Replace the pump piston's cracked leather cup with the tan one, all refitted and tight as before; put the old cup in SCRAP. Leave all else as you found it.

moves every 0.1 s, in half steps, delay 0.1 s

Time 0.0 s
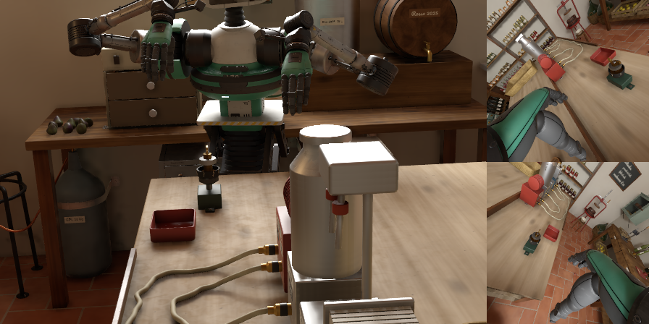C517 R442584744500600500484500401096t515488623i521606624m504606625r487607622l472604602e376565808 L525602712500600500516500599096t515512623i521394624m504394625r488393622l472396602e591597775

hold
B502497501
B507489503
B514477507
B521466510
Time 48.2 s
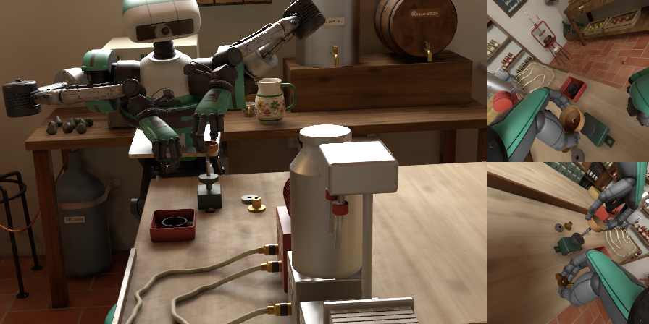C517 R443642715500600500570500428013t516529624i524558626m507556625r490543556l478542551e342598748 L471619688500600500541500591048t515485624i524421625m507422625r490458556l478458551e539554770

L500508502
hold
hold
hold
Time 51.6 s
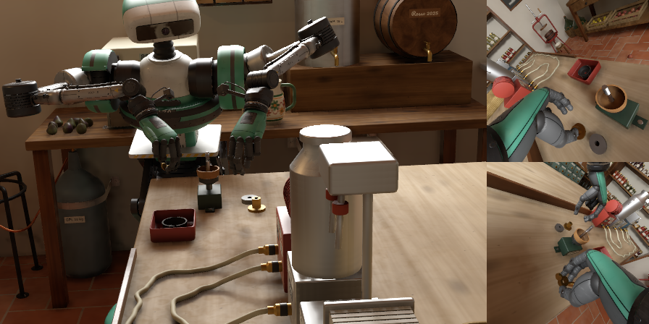C517 R443642714500600500570500428012t515530624i525559626m506556625r490543556l478542551e342598748 L494634677500600501540500592035t515479624i524429626m506429625r490459566l479461559e549568769

L538540484t500498500i500501500
L518520494t500498500i500501500m500501500
L504506499t500494499i500503500m500503499r500500499l500500499
Lt500499500i500499500m500499500r500500501l500500501
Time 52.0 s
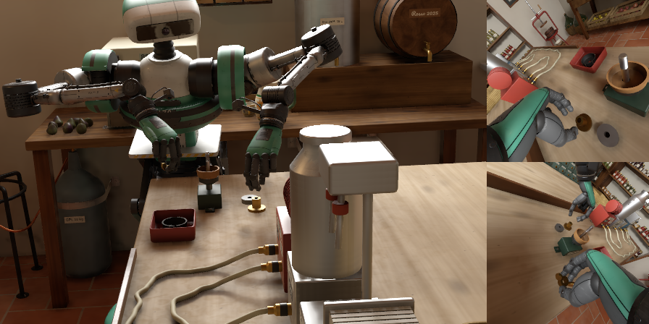C517 R443642714500600500570500428012t515530624i525559626m506556625r490543556l478542551e342598748 L501641674500600500540500592029t515476624i524432625m506432625r490459566l479461559e551573768

Li500499500m500499500l500500501
Li500498500
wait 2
Rt503507498i498493498m501500500 L494510501
L492522500
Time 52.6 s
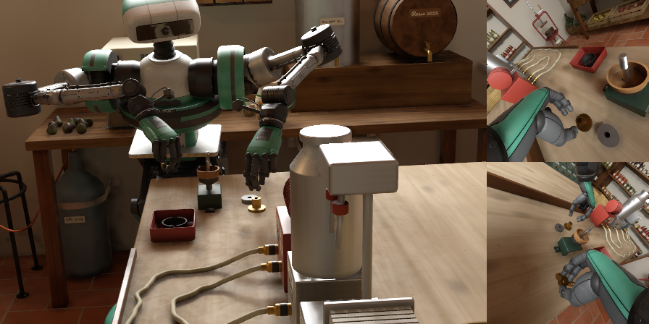C517 R443642715500600500570500428012t515530624i525559626m506556625r490543556l478542551e342598748 L501641674500600500540500592029t515475624i524431625m506431625r490459567l478461560e551573768

L494536499
L498544500t500497500i500502500m500502500
L500536500t500495500i500504500m500504500
L500520502t500495500i500504500m500504500
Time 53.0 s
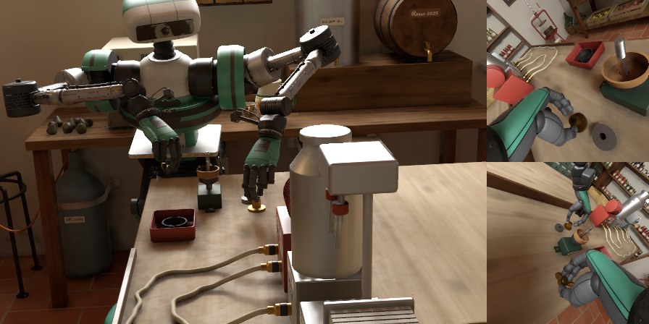C517 R443642714500600500570500428012t516530624i525559626m507556625r490543556l478542551e342598748 L500649674500600500540500592026t515474624i524432625m506432625r490459567l478461560e550573766

L500506500t500496500i500505500m500504500
Lt500501500i500505500m500504500
Li500505500m500504500
Rt500507498 Li500500499m500504500
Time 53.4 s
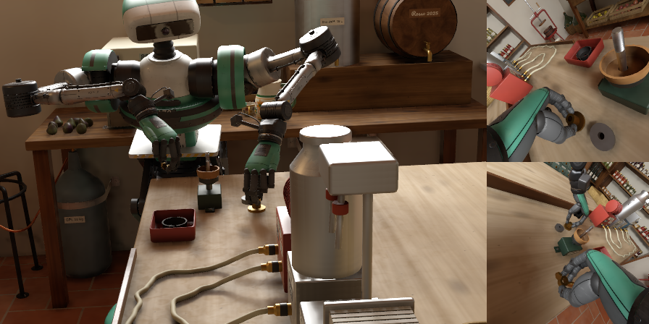C517 R443642715500600500570500428012t516530624i525559626m507556625r490543556l478542551e342598748 L500651674500600500540500592018t515471624i524438626m506438625r490459567l478461560e549574765

Li500499500m500504500
Lm500505500
L502498502m500505500
L500488502t500496499i500501499m500501499r500500499
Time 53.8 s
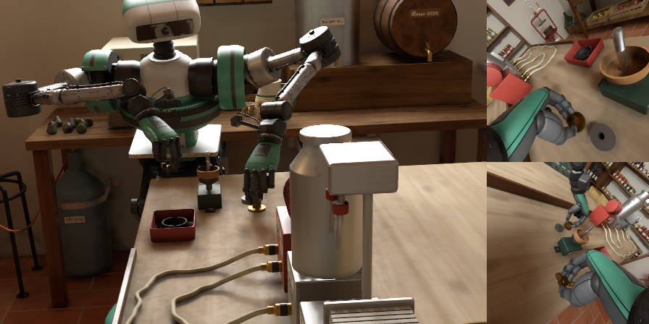C517 R443642715500600500570500428012t515530624i525559626m507556625r490543556l478542551e342598748 L500651674500600500540500592018t515472624i524437626m506442626r490459567l478461560e549574765

L500476502t500492498i499503499m500501498r500500497l501500498
L500460500t500493499m500500499
L500448500r500500497l501500497
L500442500t500498500i500501500m500501500r500500497
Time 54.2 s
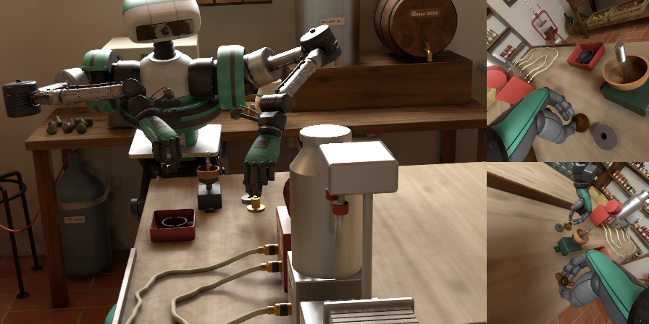C517 R443642714500600500570500428012t515530624i525559626m507556625r490543556l478542551e342598748 L500645674500600500540500592009t515466623i523440625m506444624r490459564l479461558e550573767

L498440502t500502501i501500501m500500501r500500503l500500502
L488436506t500498501i501502501m500503501
L475432511i500504501m500503501r500500503
L454424520t500496500i500506500m500505500
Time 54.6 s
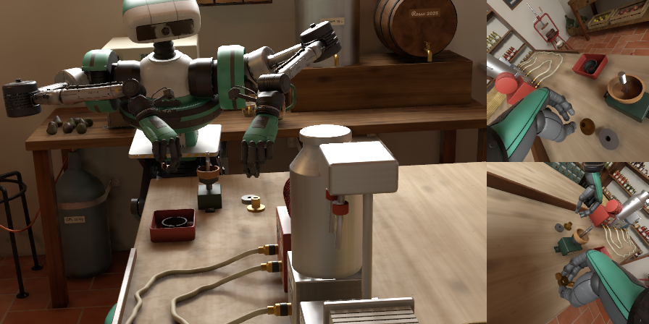C517 R443642714500600500570500428012t515530624i525559626m507556625r490543556l478542551e342598748 L498632675500600500540500592007t515465624i524441626m506445625r490460566l479461559e550570769

L440420529t500495500i500507500
Rt502507499 L431422534i500506499
L426434537t500496500
L427460535t500498499i500502499m500501499
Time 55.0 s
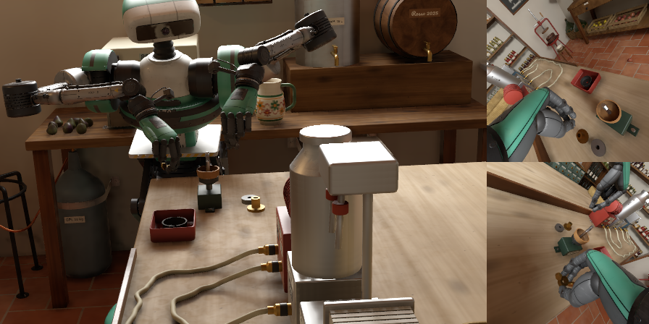C517 R443642715500600500570500428012t516530624i525559626m507556625r490543556l478542551e342598748 L485615681500600500540500592000t515460624i524449625m506449625r490460566l479461559e547563771

L431486532t500494498i499504499m500504499r500500499l500500499
L447506525t501490496i498506498m500505497r500500497l500500497
L465514517t501493498i499504499m500504499l501500497
L484512509t500497499i500501499m500501499r500500497
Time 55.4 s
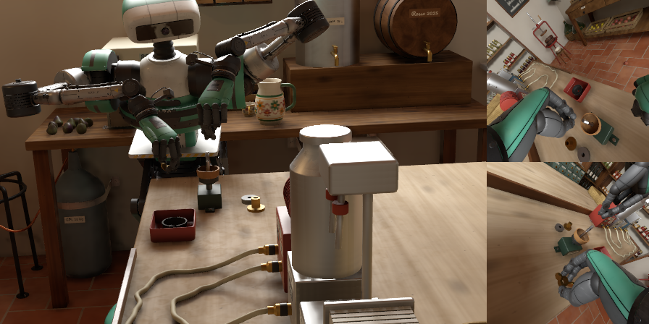C517 R443642715500600500570500428012t516530624i525559626m507556625r490543556l478542551e342598748 L472613687500600500540500592000t515458624i523450625m507451625r490460564l478461558e542556771

Lr500500497l501499498
hold
Li499502500r500499498l500499499
hold
hold
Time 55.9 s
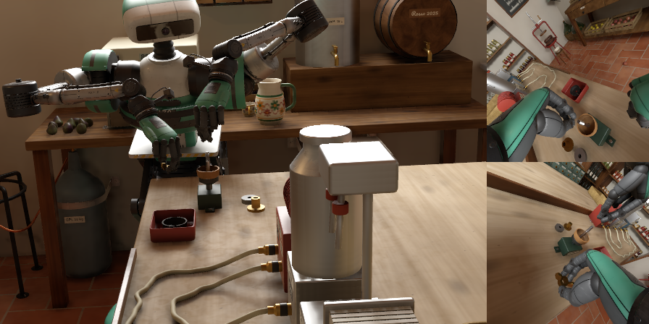C517 R443642715500600500570500428012t516530624i525559626m507556625r490543556l478542551e342598748 L471614688500600500540500592000t515459624i524450625m507450625r490459561l479460555e541556770

hold
L513502495t500499499i500500499m499500500r500500501
L527508488t500506501i501492501m500492501r500500502l500500502
L548524478t500513501i501485501m501484501r500502503l500501504
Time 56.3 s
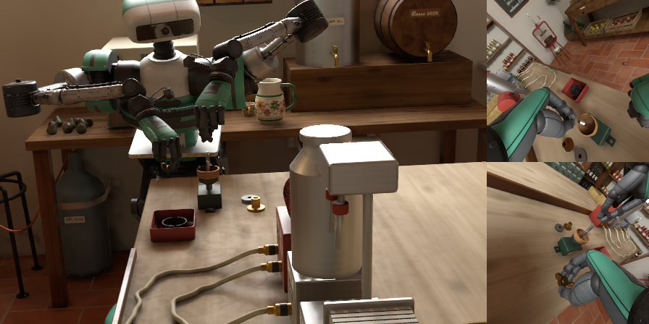C517 R443642715500600500570500428012t516530624i525559626m507556625r490543556l478542551e342598748 L472615687500600500540500592000t515459624i524450625m506450625r490459561l479459555e541556770

L562542471t500515500i500483500m500483500r500502503
L569560468t500510500r500501503l500501503
L569572468t500505500
L571578469
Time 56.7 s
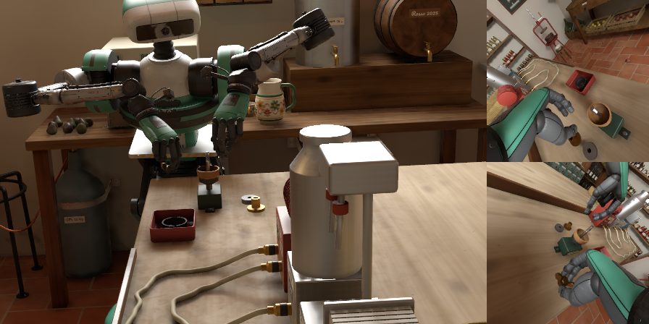C517 R443642715500600500570500428012t516530624i525559626m507556625r490543556l478542551e342598748 L484623682500600500540500592026t515473624i524433625m506432625r490461564l478461559e546563770

Ri498492497 L569574468r500499501
L553558475
L537540484
L518518492
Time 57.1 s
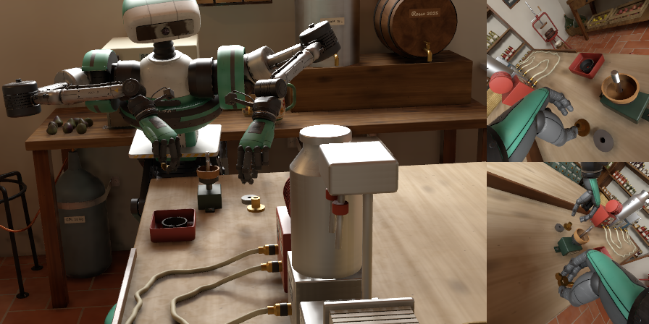C517 R443642714500600500570500428012t516530624i524559626m507556625r490543556l478542551e342598748 L498638675499600501540500592029t515475625i524431625m506431625r490460566l478461560e550571768

L504506499
hold
hold
hold
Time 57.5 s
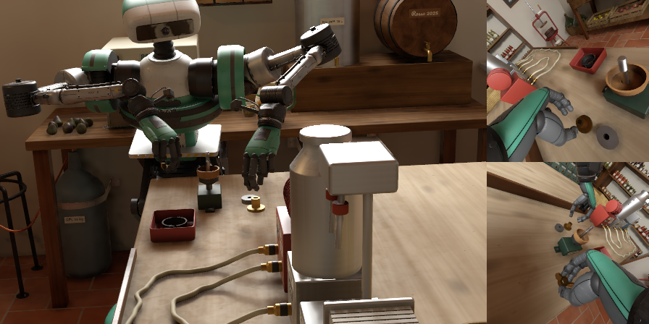C517 R443642715500600500570500428012t516530624i524558626m507556625r490543556l478542551e342598748 L500641674500600500540500592029t515475625i524431625m506431625r490460566l478461560e550572768

L500510502
L501526504
L501540504
L500544502t500496500i500503500m500502500
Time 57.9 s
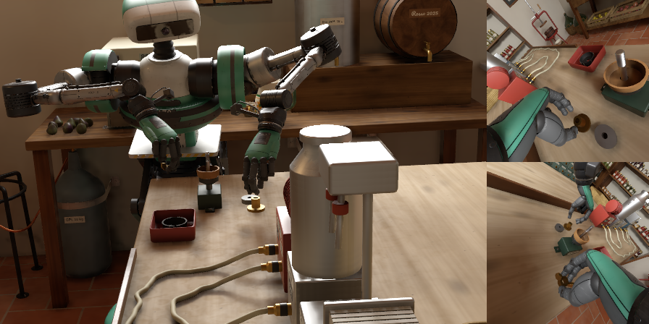C517 R443642715500600500570500428012t516530624i524558626m507556625r490543556l478542551e342598748 L500645675500600500540500592029t515475625i524431625m506431625r490460566l478461560e550573768

L500534500t500494500i500505500m500504500
L500520500t500494500i500505500m500504500
L500506500498500500500t500495500i500505500m500504500
Lt500495500i500505500m500504500
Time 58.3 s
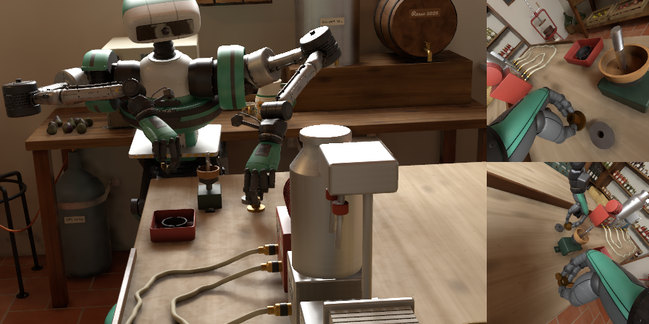C517 R443642714500600500570500428012t516530624i524558626m507556625r490543556l478542551e342598748 L500651675500600500540500592019t515470625i524436625m506435625r490460566l478461560e550574766

Lt500500499i500501500m500504501
Lt500501499m500504500
Li499500499m500505500
Lm500506500
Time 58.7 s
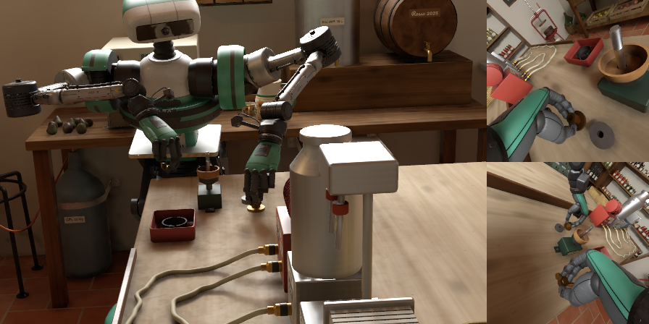C517 R443642714500600500570500428012t516530624i524558626m507556625r490543556l478542551e342598748 L500651675500600500540500592017t515470624i524437626m506440625r490460566l478461560e550574766

Lm500505500
Lm500501499
Lt500494499i500502500m500501499r500500499l501500499
L500492502m500501499r500500497l501500497
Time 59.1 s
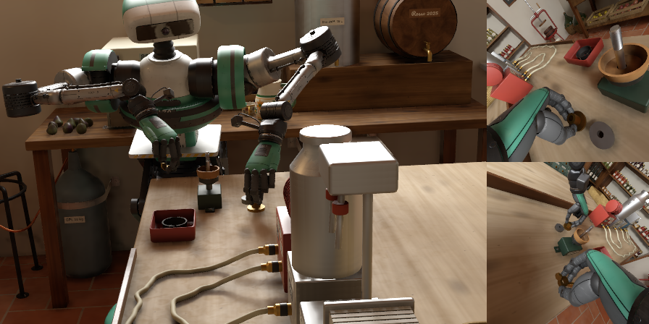C517 R443642714500600500570500428012t516530624i524558626m507556625r490543556l478542551e342598748 L500651675500600500540500592016t515471624i523437625m506444625r490460566l478461560e550574766

L500482502m500502499
L500468500t500495499i500503499m500503499r500500497l500500497
L500460500t501495499i499504499m500503499r500500497
L500472502t501495499i500504499m500503499r500500497l500500498
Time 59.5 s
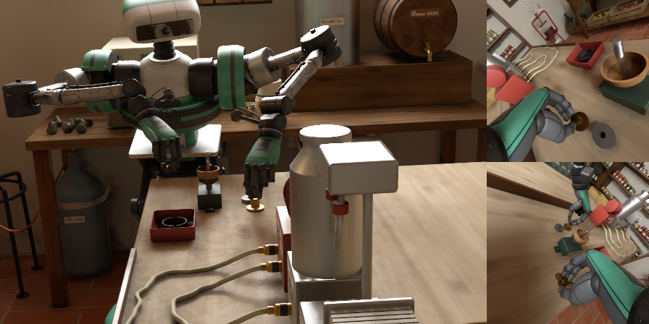C517 R443642714500600500570500428012t516530624i524558626m507556625r490543556l478542551e342598748 L500646675500600499540501592008t515465623i524439625m506446624r490460562l479461556e550573767

Lt501495499i500503499m500503499r500500497l501499498
L500500500t500503501i501499501m500500501r500500505l500500504
Lt499501501i500501501m500502501
Lt499500501i500502501
